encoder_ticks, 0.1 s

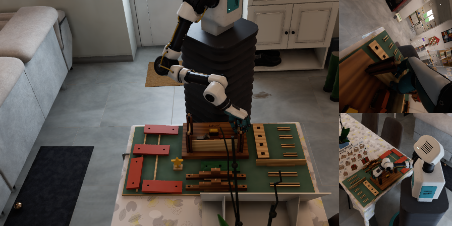R joints -14 33 116 41 -55 -42, 396 -318 105, 26 -19 -95, 68 73 4, 14, tips 15 32 124, 23 62 125, 6 61 125, -10 41 63, -22 40 58. Torso joints 440. Base. Camera 1121 -1241 1254, -60 45 -66, 66 75 -9
1885,2420,3363,2512,1419,1574,14,15,32,124,23,62,125,6,61,125,-10,41,63,-22,40,58,440,0,0,2048

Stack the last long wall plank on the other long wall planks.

1884,2462,3415,2509,1392,1647,15,15,32,124,23,62,125,6,61,125,-10,41,64,-22,40,58,440,0,0,2048
